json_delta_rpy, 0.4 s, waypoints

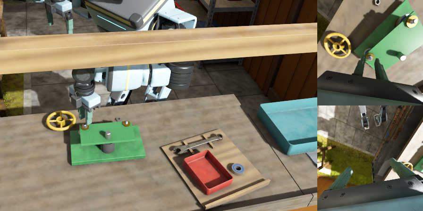R 348 -112 1124, 0 0 -100, 0 100 0, 110. L 555 258 988, 1 0 -100, 9 100 0, 27. Base. Camera 1189 995 1848, -64 -44 -63, -62 78 10

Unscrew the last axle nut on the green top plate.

{"right": {"position": {"x": -0.5, "y": 0.1, "z": 0.2}}, "left": {"position": {"x": 3.1, "y": 0.1, "z": -1.0}, "rotation": {"roll": 0.2, "pitch": -0.2, "yaw": -3.0}}, "base": {"forward": -0.2, "left": 0.0, "turn_left": 0.0}}
